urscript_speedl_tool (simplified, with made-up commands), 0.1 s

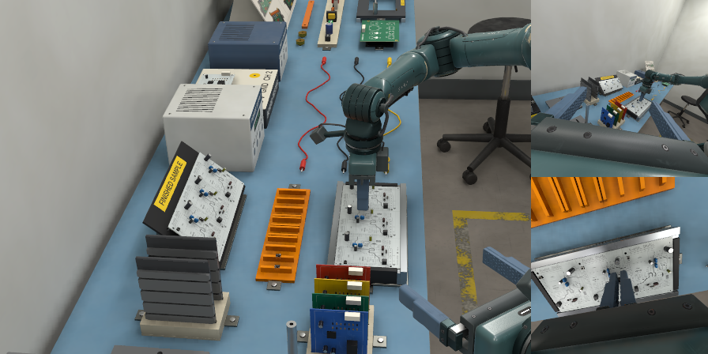R 140 820 1178, 1 100 0, 15 0 99, 5. L 178 560 649, -49 7 87, 87 0 49, 110. Base. Camera 881, -3 54 84, 100 5 0

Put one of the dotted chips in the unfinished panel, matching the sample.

right: speedl(in_tool([-0.004, -0.005, 0.018, 0.01, -0.10, 0.00]), a=5)
right: rq_move(255)
left: speedl(in_tool([0.000, 0.000, 0.000, 0.00, 0.00, 0.00]), a=5)
left: rq_move(0)
set_base([0.000, 0.000, 0.00])
